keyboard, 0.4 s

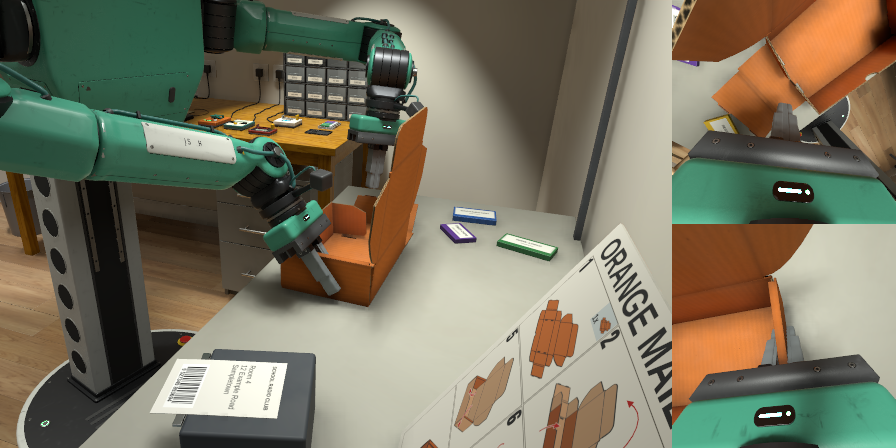R 7 386 676, 56 80 -22, -36 0 -93, 9. L 79 305 930, -10 98 -14, -92 -15 -37, 0. Base. Camera 1213, 1 39 92, 100 -3 0

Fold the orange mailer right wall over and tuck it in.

R> a10 f5 s26 x1 L> d3 r3 w17 k1 q31 j6
